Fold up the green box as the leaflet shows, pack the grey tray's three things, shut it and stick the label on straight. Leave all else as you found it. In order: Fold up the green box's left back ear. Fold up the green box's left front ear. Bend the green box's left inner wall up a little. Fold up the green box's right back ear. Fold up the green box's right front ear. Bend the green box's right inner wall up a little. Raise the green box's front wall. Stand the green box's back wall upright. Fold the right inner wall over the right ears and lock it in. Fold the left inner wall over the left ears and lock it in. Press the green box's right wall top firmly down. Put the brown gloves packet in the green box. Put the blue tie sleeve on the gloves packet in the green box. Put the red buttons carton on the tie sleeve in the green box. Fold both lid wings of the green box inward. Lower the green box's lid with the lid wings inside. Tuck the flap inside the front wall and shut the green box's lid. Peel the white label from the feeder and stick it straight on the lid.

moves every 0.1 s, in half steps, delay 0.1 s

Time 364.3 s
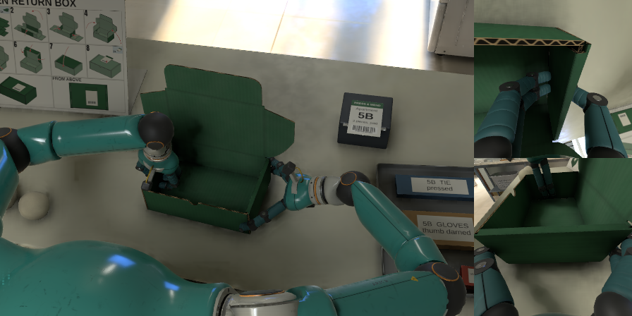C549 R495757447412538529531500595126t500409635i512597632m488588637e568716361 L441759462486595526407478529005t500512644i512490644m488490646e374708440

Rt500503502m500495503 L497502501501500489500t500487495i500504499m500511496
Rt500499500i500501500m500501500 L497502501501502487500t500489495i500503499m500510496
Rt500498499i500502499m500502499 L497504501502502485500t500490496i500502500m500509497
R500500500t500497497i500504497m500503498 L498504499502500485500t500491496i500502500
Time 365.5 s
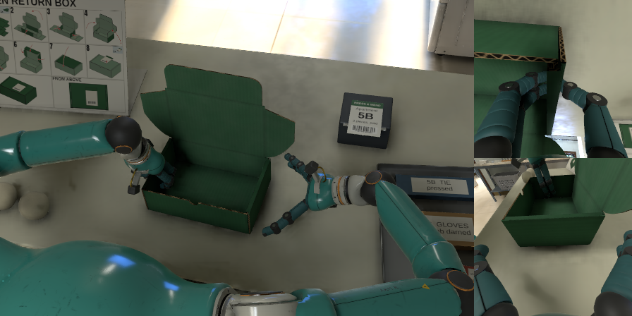C549 R508752442412538529531500595126t500399626i512603629m488601629e572712354 L440760462513595529405504531005t500511643i512489645m488489647e358711435

Re499506493
hold
hold
R502500501
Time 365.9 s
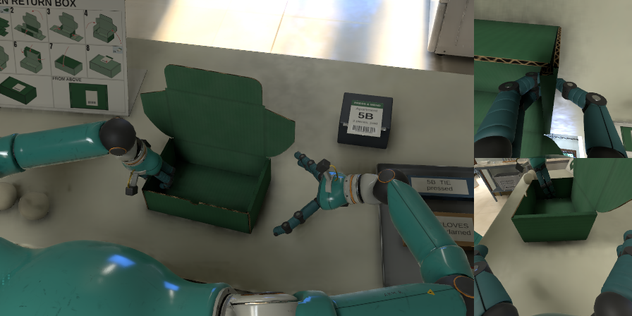C549 R512750441412538529531500595126t500398626i512603629m488601629e573711352 L440760462517594530405507531005t500510643i512488645m488489647e356712434

hold
Rt500506506i500496504m500497503
Rt500534523i500478516m500480515
Rt500567530i500441527m500443527
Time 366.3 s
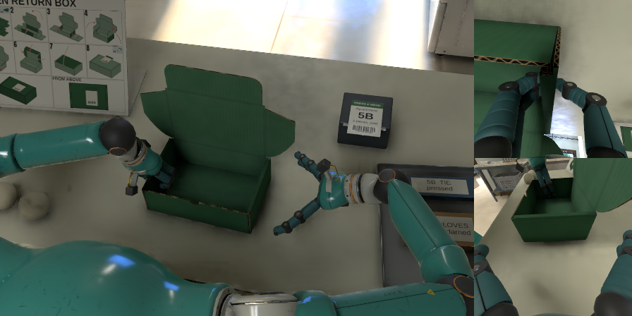C549 R512750441412538528531500595126t500401629i512601630m488600631e573711352 L440760462517594530405507531005t500510643i512488645m488489647e356712434

Rt500595519i500423524m500424524
Rt500607490i500430513m500430513
Rt500584474
Rt500550476i500479499m500479499
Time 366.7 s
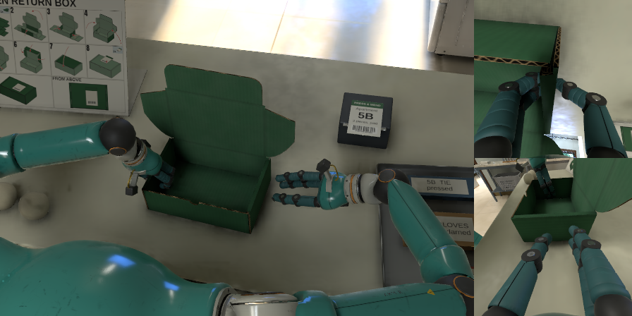C549 R512750441412538529531500595003t500506650i512527657m488527657e573711352 L440760462517594530405507531005t500510643i512488645m488489647e356712434

Rt500521486m500491499
Rt500517488i500490499
R495482502502506505500t500514490i500490499m500489499
R482450504505514512500i500490499e506500473
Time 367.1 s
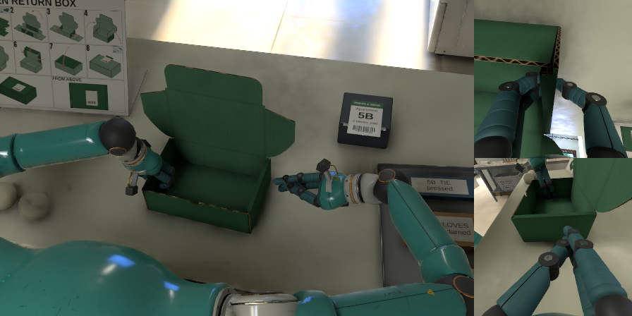C549 R512749441412537529531500595000t500523642i512525658m488525657e573711352 L440760462517594530405507531005t500510643i512488645m488488647e356712434

R469436510508518514500t500515487e505504471 Lt500494498i500501500m500511495
R456442517507520513500t500514488m500490499e502506485
R438460525506516510500e495510509
R419480535505510507500t500517485i500491499m500491499e487516536
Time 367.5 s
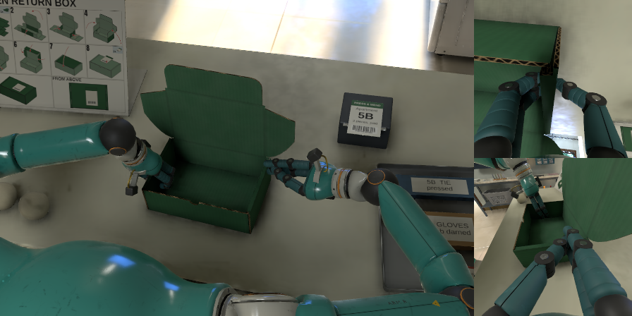C549 R504736444414528542544499590000t500522643i512525658m488525658e574712347 L440760462517594530405507531005t500510644i512488645m488489647e356712434

R407492542503506506500e478518556
R402496544502506505500
R402496544503506504500t500517485
R402498544503506504500t500518484i500492499m500492499
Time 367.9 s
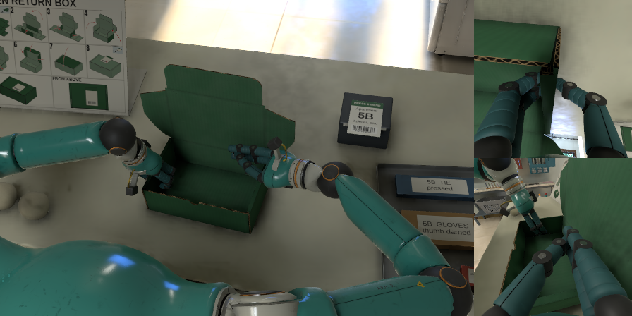C549 R483734453415523547548500588000t500522642i512525658m488525658e569715358 L440760462517594530405507531005t500510644i512488645m488489647e356712434

R407500542503506504500t500517484
R417500538501506503500t500516485e465488570
R429504533501504503500t500518482e466484564
R441510531t500515486e466494552
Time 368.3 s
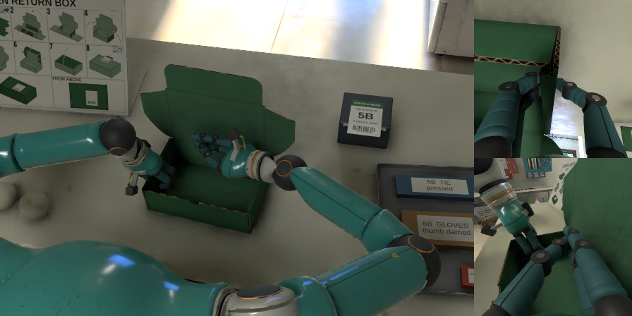C549 R463734462416519551552500586000t500522641i512525658m488525658e561716374 L440760462517594530405507531005t500510644i512488645m488489647e356712434

R452516528500502500500t500513487e466504540
R460518526t500514486
R464518523t500516484
R465518522t500515485
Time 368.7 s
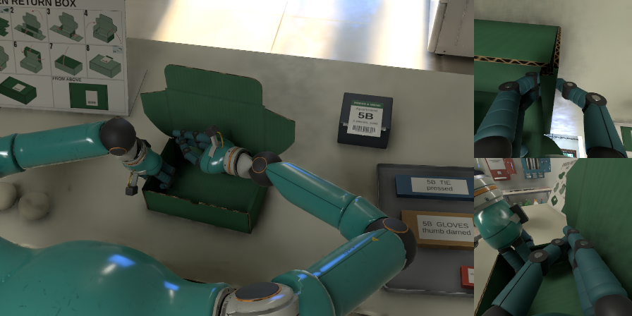C549 R452737468416519551552500585000t500522641i512524658m488524658e553716383 L440760462517594530405507531005t500510644i512488645m488489647e356712434

R474512518
R488506509t500515485i500493500m500493500
hold
Ri500494500m500494500
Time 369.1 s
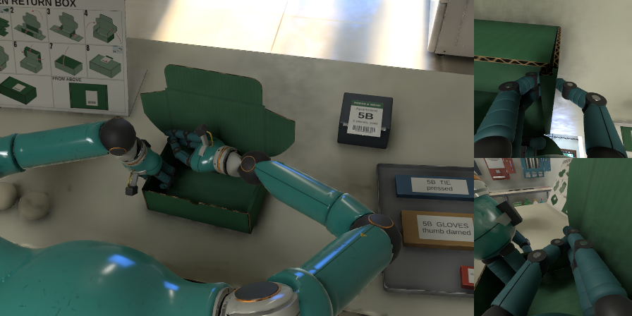C549 R448739471416519551552500585000t500522640i512525658m488525658e548719387 L440760462517594530405507531005t500510644i512488646m488489647e356712434

Ri500495500m500495500
Rt500514486i500493499m500493499
Ri500494500m500494500
R497502501t500515486
R495504502t500514487i500493499m500493499
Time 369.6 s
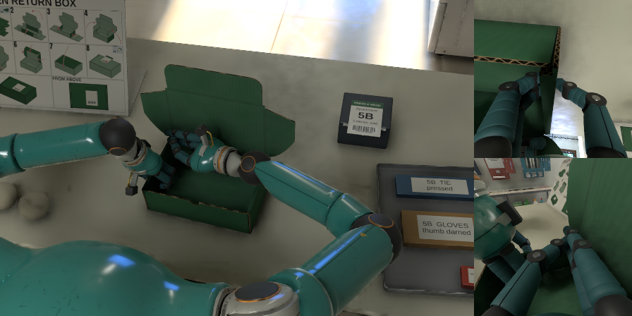C549 R448739471416519551552500585000t500521640i512525658m488525658e548718387 L440760462517594530405507531005t500510644i512488646m488489647e356712434

R494506503i500493500m500493500
R496508503
R497508501t500513488i500493500m500493500
R500508500i500494500m500494500
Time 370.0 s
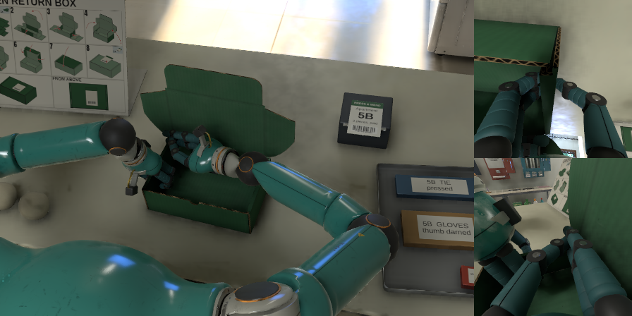C549 R446740471416519551552500585000t500522640i512525658m488525658e547719387 L440760462517594530405507531005t500510644i512488646m488488647e356712434

R502508501t500514487i500495500m500495500
R500510500t500513488
R500514500i500496500m500494499
R502516501t500514488i500495500m500492499
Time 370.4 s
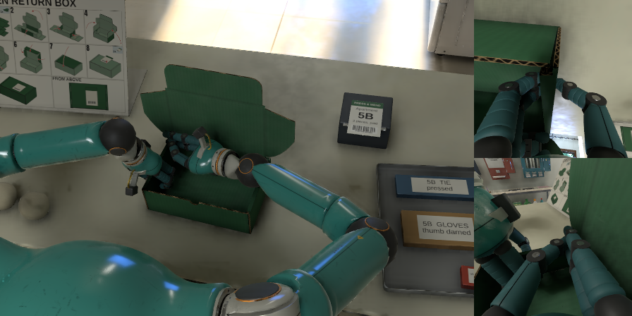C549 R446741471416518552553500585000t500521640i512525658m488525658e546721387 L440760462517594530405507531005t500510644i512488646m488488647e356712434

R500518500t500513488m500489498
R501520498m500487497
R501520498i500495499m500485496
Rt500513489i500495499m500484495
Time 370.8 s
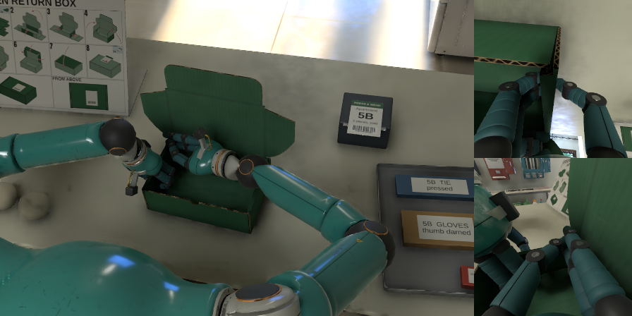C549 R447742472417518552553499585000t500519641i512524658m488523658e546723386 L440760462517594530405507531005t500510643i512488646m488488647e356712434

Rt500516486i500494499m500484495
Rt500512490i500494499m500480493 Lt500495498m500512495
Rt500513489i500494498m500475491
Rt500513490m500478494
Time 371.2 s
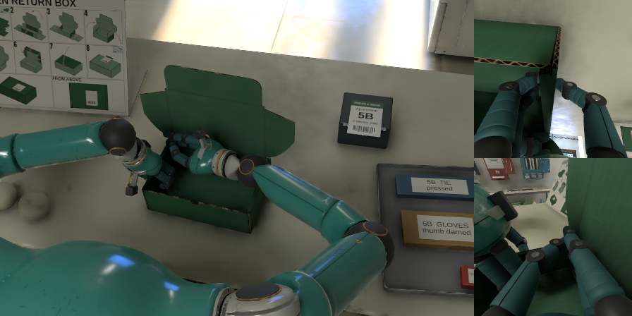C549 R447742472417517553553498585000t500520640i512524658m488520656e546723386 L440760462517594530405507531005t500510643i512488646m488488647e356712434

Rt500511492i500495498m500478495 Lt500496499m500509496
R498520492t500511491i500493497m500477495 Lt500499500i500501500m500503499
Rm500476494 Lt500501500i500499500m500499500
Rt500513488m500474494 Lt500502500i500498500m500498500
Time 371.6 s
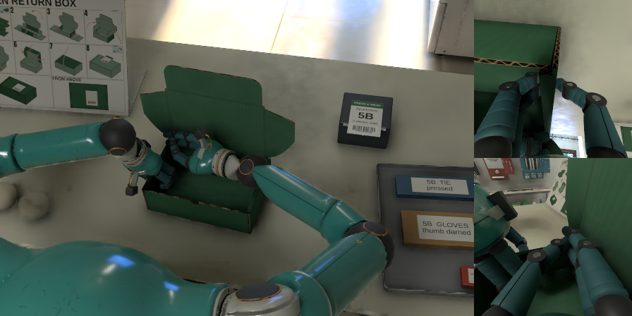C549 R447742472417517553553498585000t500522640i512522656m488520656e546723386 L440760462517594530405507531006t500511644i512488646m488488647e356712434

Rt500509491i500494499m500473494 Lt500503500i500496500m500497500
Ri500494500m500469491 Li500497500
Rt500510490m500471492 Li500499500
Rt500514487m500471492 L501500503t500502500m500497500
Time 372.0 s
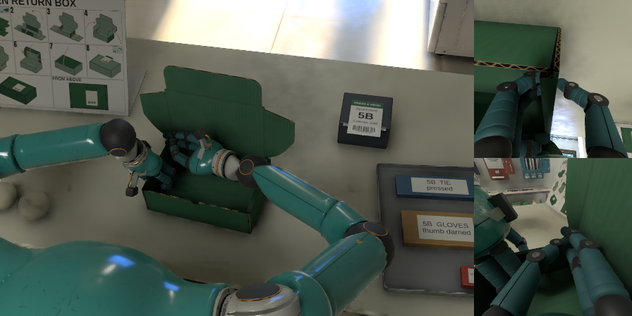C549 R447742472417517553553498585000t500520640i512520656m488518657e546723386 L440760462517594529405507531012t500514644i512485646m488485647e356712434

Rt500510490m500470492 Lt500503501i500499501
Rm500469491 Lt500503501
R499522493t500511490i500495500m500468490
Rm500470491 Lt500502501i500499500
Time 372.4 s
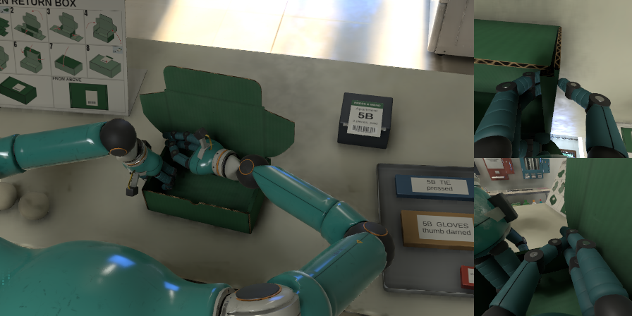C549 R447742472417517553553498585000t500519640i512519656m488517657e546723386 L440760462517594530405507531016t500517645i512484647m488483647e356712434

R498524492t500514488m500469490
Rt500515487i500494499m500468490
Rt500514487i500495500m500467489
Rt500513488m500466489
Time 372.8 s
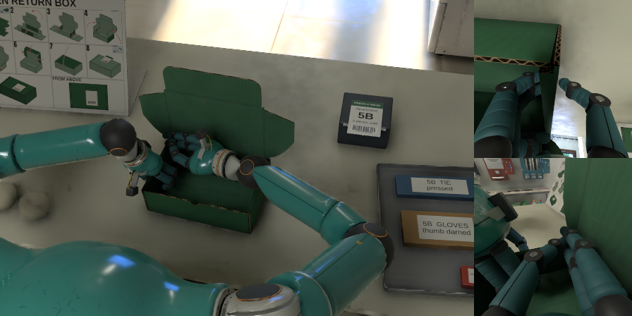C549 R447742472417517553553498585000t500519640i512519657m488516657e545724386 L440760462517594530405507531018t500518645i512483646m488483647e356712434

Rt500514487i500496500m500465489
R498522492t500515486
R498516492i500495500m500467490
R499508493t500516486m500466489
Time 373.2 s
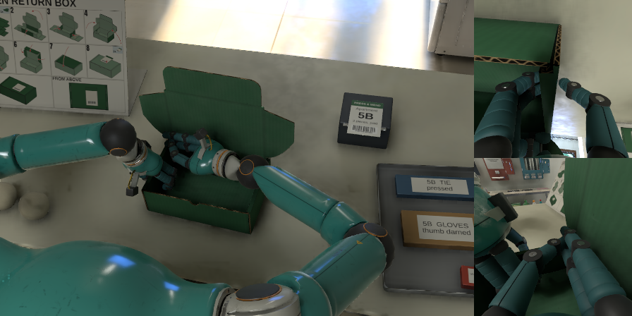C549 R447742472417517553553498585000t500518640i512520657m488516657e545724386 L440760462517594530405507531018t500518645i512483646m488483647e356712434

R499500493t500515487i500496500m500466488
R498494495t500515488i500494499m500466487
R501488498t500518486m500489497
R503484499t500513491m500502500
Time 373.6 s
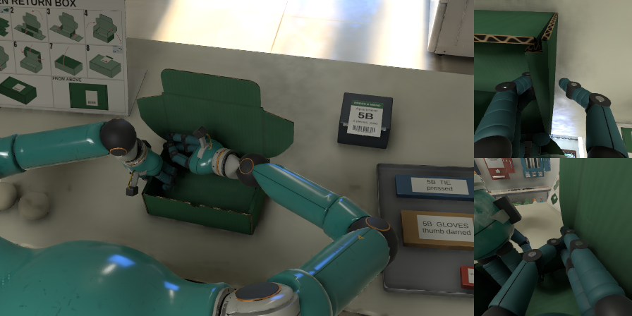C549 R447741471416519552553500585000t500517641i512520657m488509655e547721387 L440760462517594530405508531018t500518645i512483646m488483647e356712434

R503488499t500513490i500497500m500504500
Rt500513490i500498500
Rt500513490m500502500
Rt500513489i500494499m500503501
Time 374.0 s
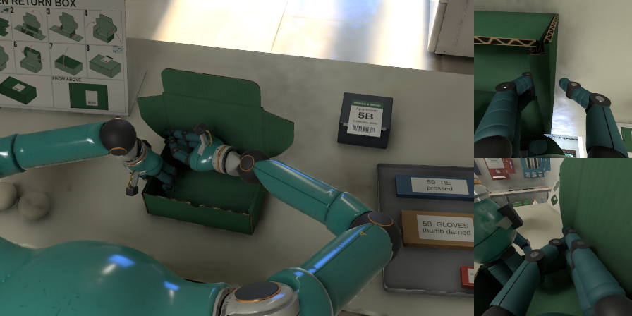C549 R447739471416519551552500585000t500520640i512524658m488516656e548718387 L440760462517594530405508531018t500518645i512483646m488483647e356712434

Ri500492499m500502501
Ri500493499
R498500499t500514488i500497500m500501500
Rt500512490m500500499
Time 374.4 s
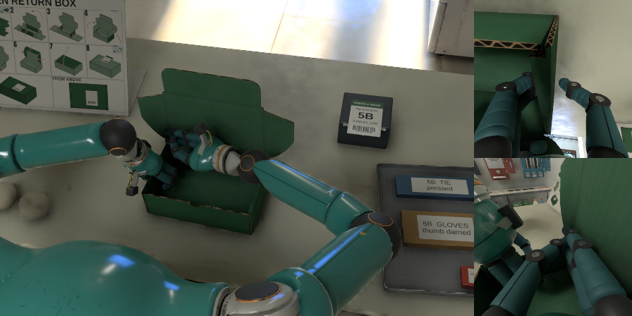C549 R447739471416519551553500585000t500521639i512523658m488519657e548718387 L440760462517594530405507531018t500518645i512483646m488483647e356712434

Rt500511491i500497499
Ri500494499m500500499
Rt500514489i500492498m500499499
Rt500510493i500491497
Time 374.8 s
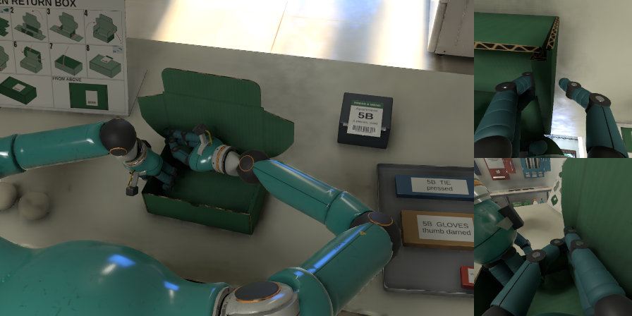C549 R447739471416519551552500585000t500522640i512526658m488518656e548718388 L440760462517594530405508531018t500518645i512483646m488483647e356712434

R512498491t500512491i500490497m500499500 L500488500t500506500i500494500m500495500
R534490473t500511492i500493497 L500468500
R554484461t500508493i500497498 L499448497
R564482460499500497500t500508493i500494498 L498438495
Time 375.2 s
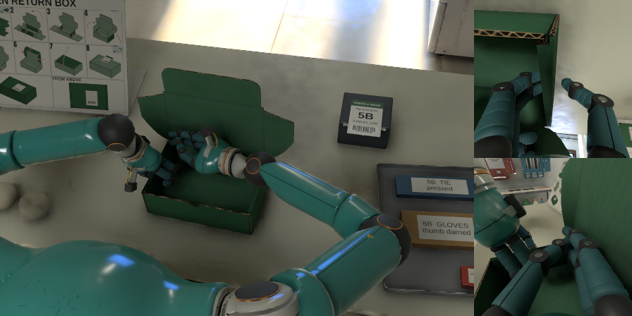C549 R452737467417519552553500585000t500524639i512523656m488520656e552717385 L440755462517594529405508531027t500523645i512478646m488479647e356711435

R573486461497498496500t500509493i500495499m500497500 L500432491
R584488460496498495500t500507495m500497499e551480437 L503426486
R593490461495498493500i500495500e551476434 L522438478499502497500
R595490462495498493500t500509494m500497499e544478433 L551462471
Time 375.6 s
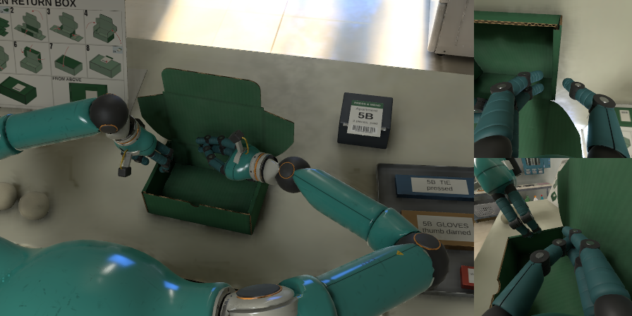C549 R472734458417524551552500585000t500525639i512523656m488520656e566711369 L442739459518594530405509531029t500524645i512477646m488478647e359702438

R588496467495498493500t500508494m500497499 L577484465497502496500
R576496476497498494500t500508493i500494500 L594496463498504495500
R565506482497498494500i500494500 L598502461499504493500
R561514489496498495500i500494500m500497500 L598502461498502492500
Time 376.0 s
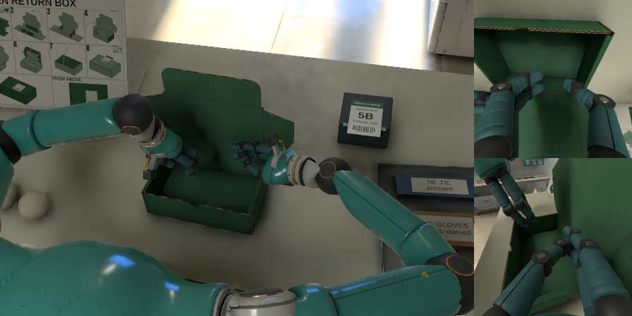C549 R490734452418530549551500586000t500525639i512525657m488520655e573707357 L461737451523593528407513533029t500524645i512477646m488478647e377704442

R557518493496498495500t500508492 L598502461498502492500
R551520494497498496500i500495500m500497501 L600502460498504492500
R536516497497500496500i500495499 L597502463499504493500
R516508500m500497500 L591504464499504493500
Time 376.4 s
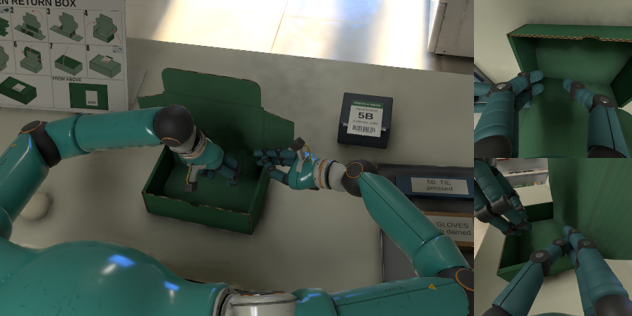C549 R500738450419533547550500586000t500524639i512525657m488520656e574708353 L481737443527593526408517535029t500524645i512477646m488478647e392706441

Rt500509493m500498499 L572516470498502495500
R500500500m500497499 L546536480498502495500
Ri500495499m500498499 L525552489t500495500i500505500m500504500
Rt500507495m500497499 L509560496
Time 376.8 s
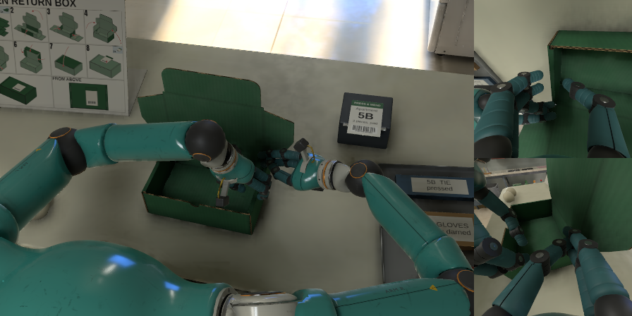C549 R501738450419534548551500586000t500525639i512524656m488520656e574708352 L495743437531592525409521536029t500524645i512477646m488478647e405708438

Rt500509493i500493499m500497498 L500558500t500498500i500501500m500501500
Rt500509494i500495500 L500548500t500497499i500503499m500504499
Rt500508493m500497499 L500540500t500497500i500503500m500504500
Rt500508493 L500536500t500496500i500504500m500506500
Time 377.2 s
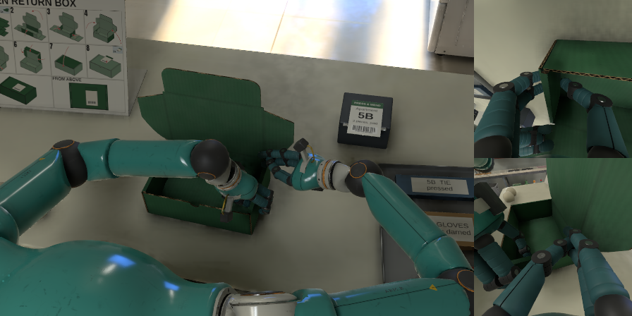C549 R501738450419534548551500586000t500526639i512525657m488520655e574708352 L495754437531592525409521537021t500519645i512481646m488481647e405714436

Ri500493499m500496500 L500526500t500496500i500504500m500505500
Rt500508492i500494499m500496501 L498512499t500496500i500504500m500505500
Lt500496500i500504500m500505500
Ri500494499 L500500500t500496500i500504500m500505500
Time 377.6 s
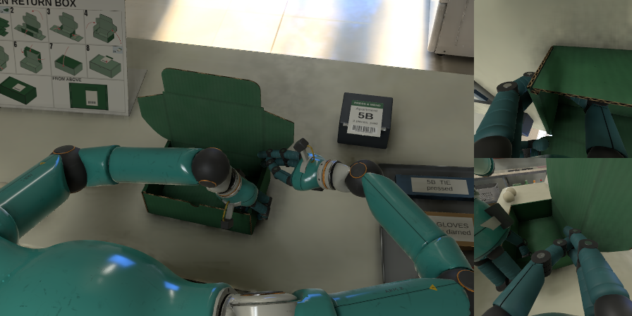C549 R501738450419534548551500586000t500525639i512525657m488521656e574708352 L495759437532592525409521537011t500515645i512486646m488487647e404717435

Rm500497499 Lt500496500i500504500m500500499
Rt500509493i500495498 Lt500501500i500504500
Lt500497499i500501500m500504499
Ri500495499m500497499 Lt500494497i500504498m500508498
Rt500508494 Lt500489495i500507497m500510497
